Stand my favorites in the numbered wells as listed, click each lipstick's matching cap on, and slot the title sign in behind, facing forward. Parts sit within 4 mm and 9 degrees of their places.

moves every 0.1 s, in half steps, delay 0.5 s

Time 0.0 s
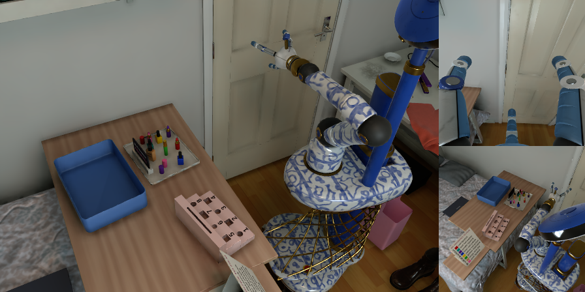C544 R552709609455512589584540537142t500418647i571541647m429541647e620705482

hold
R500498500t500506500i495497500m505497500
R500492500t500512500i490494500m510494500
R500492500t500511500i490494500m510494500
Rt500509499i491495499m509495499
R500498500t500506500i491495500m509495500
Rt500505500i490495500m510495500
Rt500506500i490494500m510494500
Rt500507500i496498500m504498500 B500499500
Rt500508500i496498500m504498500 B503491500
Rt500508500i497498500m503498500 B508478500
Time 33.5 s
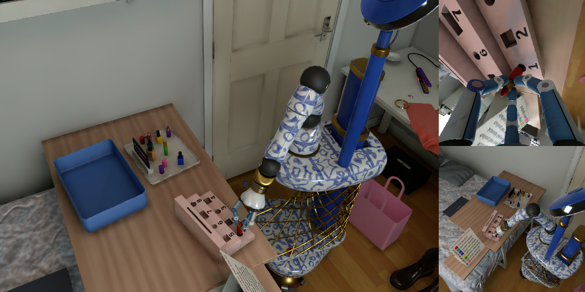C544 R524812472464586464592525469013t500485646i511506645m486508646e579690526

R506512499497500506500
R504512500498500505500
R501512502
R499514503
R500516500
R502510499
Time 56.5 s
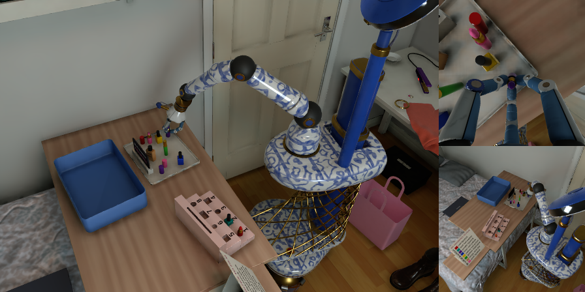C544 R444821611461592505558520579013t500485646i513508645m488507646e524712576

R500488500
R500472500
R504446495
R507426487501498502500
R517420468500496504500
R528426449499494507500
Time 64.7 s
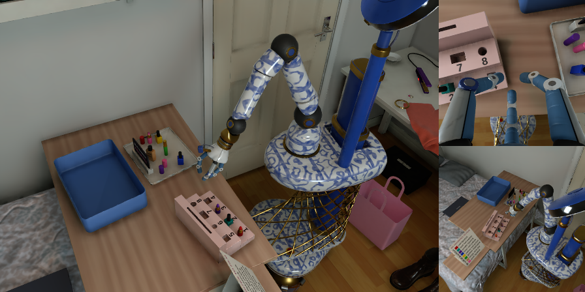C544 R488803526453585477504528596032t500476646i521512646m479512646e558684567

R452492595506498495500
R455504587506498495500
R462522574505498493500
R474530550
R488530520
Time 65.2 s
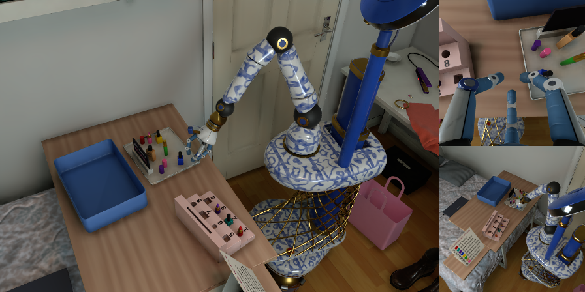C544 R476801551451583475500529596032t500476646i521512646m479512646e556686584

R498520505
hold
R502502499
hold
hold
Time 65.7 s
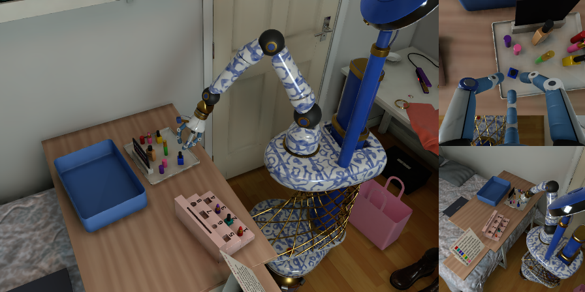C544 R466805569456587477499525597032t500476646i521512646m479512646e549690587

R495510496
R491520491t500502500i499499500m502499500
R484532490t500503499i497498499m504498499
R481536490t500502500i499499500m501499500
R484532490i499499500m501499500
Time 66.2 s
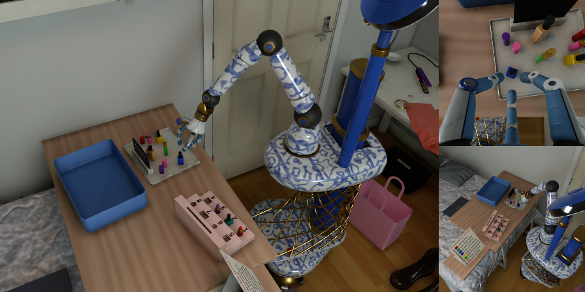C544 R466807570456587477499525597032t500476646i521512646m479512646e548692589

R487526493t500504499i494497498m506497498
R492514497t500500501i500500501m500501500
Rt500504499i495497498m505497498
Rt500508497i491495496m509495496
Ri490494495
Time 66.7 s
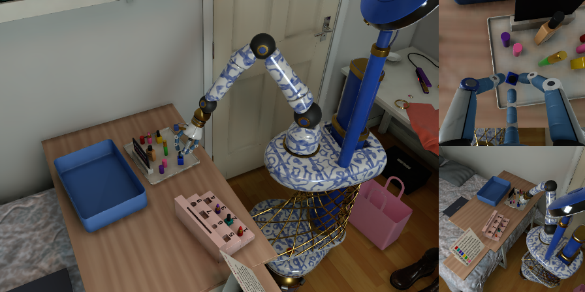C544 R462815567456587477499525597027t500478646i519511646m481511646e542696590

Rt500508496i490494495m510494495
Rt500507497
Rt500508497i491495496m509495496
Rm508495496
hold
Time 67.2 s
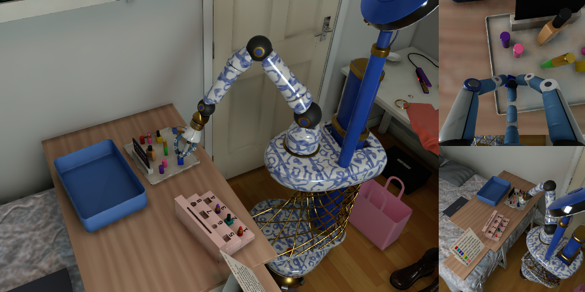C544 R461817567455587477499525597013t500484645i512507644m488507644e539699591

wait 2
R501488497
R503474492500498500500
R516464469502492499500
R530464444503484496500
R542472424503478496500
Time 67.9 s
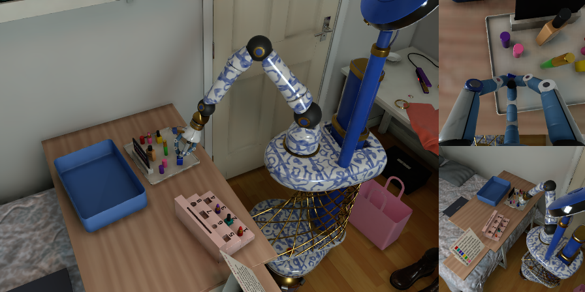C544 R461817567455587477499525597011t500485645i511507644m489506644e539699591

R549480412503476496500i492493495
R551484406503474496500
R551486404503474494500
R551486406503474494500
R551484406503474496500
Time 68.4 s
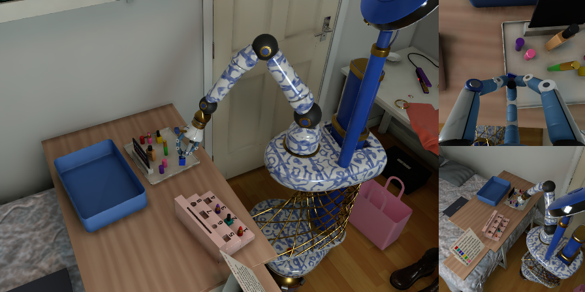C544 R466810558459587475492524597011t500485645i511507644m489506644e543694584

R550486409502474495500
R549486407502474495500
R543498414503476496500
R537510429503480496500
R523520457
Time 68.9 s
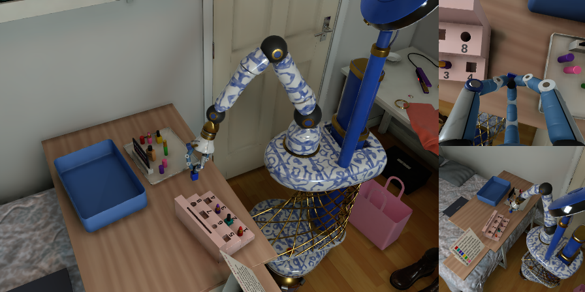C544 R480806533469590469470521593010t500485645i512507644m490506643e550688571

R510524484499496498500
R502518499
hold
hold
hold
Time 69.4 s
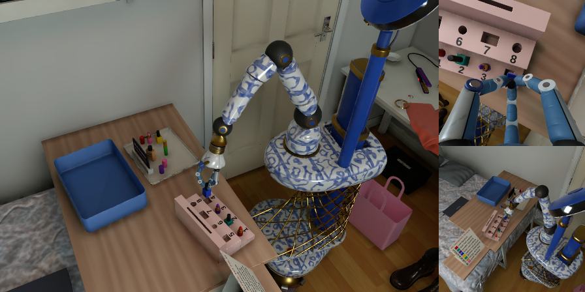C544 R492806511479592466452520585010t500485645i512507644m490506643e553687561

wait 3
R498502496502502499500
R495506496505502497500
R496510497
R497512499
R500514500500502500500
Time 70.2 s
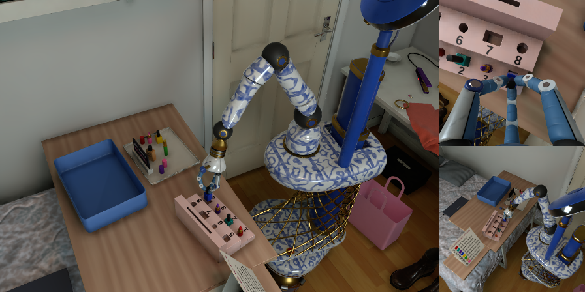C544 R493809510479592466451521585010t500485645i512507644m490506643e550689560

R502516499
R500510500
hold
hold
hold
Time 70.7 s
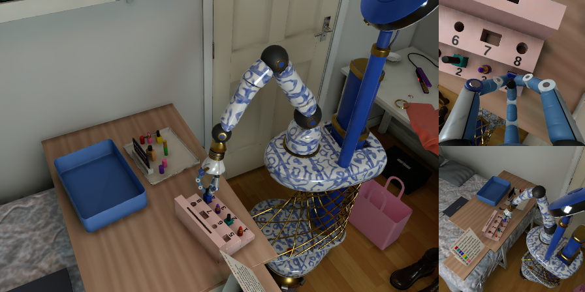C544 R492811510480593468452520586010t500485645i512507644m490506643e549690557

R500506500
R500514500
R500518500
R500516500
R500508500
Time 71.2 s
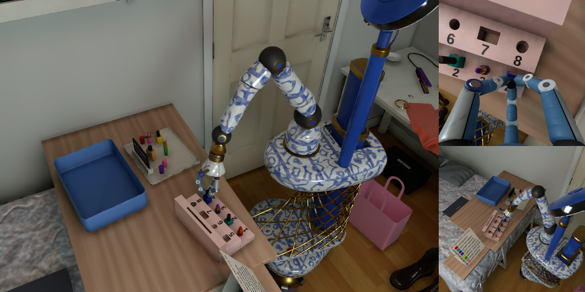C544 R492813510480593468453520586010t500485645i512507644m490506643e547691557

Rm506495496
hold
hold
Rt500504498i496496497m503498498
Rt500501500i500500501m501500500
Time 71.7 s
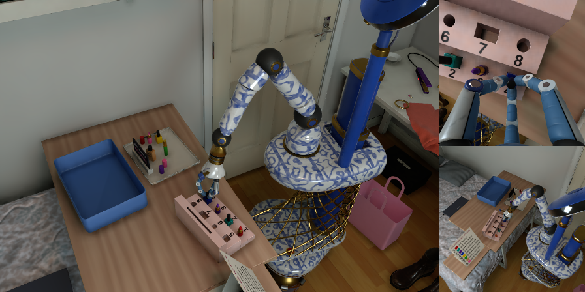C544 R492816509480593468453520586010t500485645i512507644m490506643e545693557

Rt500499500i501500500m499501500
Rt500498500i501501500m499501500
Rt500498500i502501500m498501500
Ri502501500
hold
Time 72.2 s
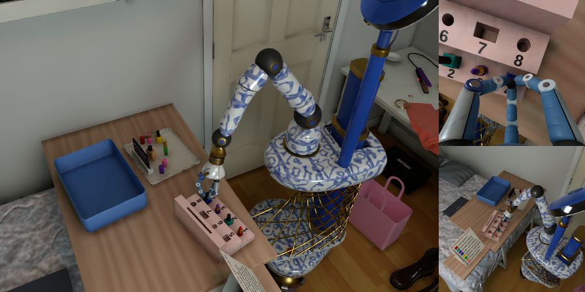C544 R492817509480593468453520586011t500485645i512507644m489506644e544693557

Rt500498500i502501500m497502501
Rt500497501i503502501m496502502
R500500500t500497501i503502502m495503502
Rt500497501i503502502
Rm497501501
hold
R500492500
